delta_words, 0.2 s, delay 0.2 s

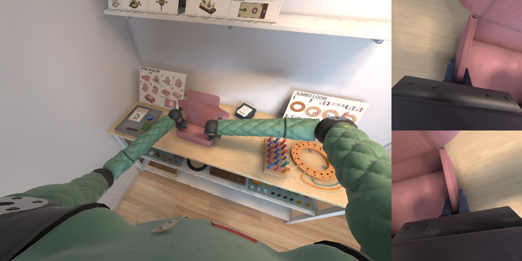R 127 766 579, 16 90 40, 92 0 -38, 10. L -94 775 672, 15 91 38, 93 0 -36, 9. Head 8 50. Camera 800, 0 77 63, 100 0 0

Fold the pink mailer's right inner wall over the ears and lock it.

R right 1 down 27 near 1 tipaway 0 close 1 L right 1 down 7 tipaway 1 tipright 1 close 2
